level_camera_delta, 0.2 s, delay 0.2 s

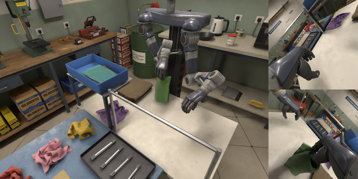R 177 603 963, -3 100 -9, -37 -9 -93, 1, tips 16 39 124, 21 54 126, 4 56 125, -12 45 120, -28 50 110. L 299 674 713, -16 97 -16, 93 20 30, 50, tips 15 -14 124, 21 -79 125, 4 -80 125, -12 -80 122, -28 -82 110. Base. Camera 845, -3 58 81, 100 5 0

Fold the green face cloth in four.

R478530443503500499499t505538479i498475488m500489494r500499500 L500500500t500500500i500500500m500500500r500501500l500500500 B500500500
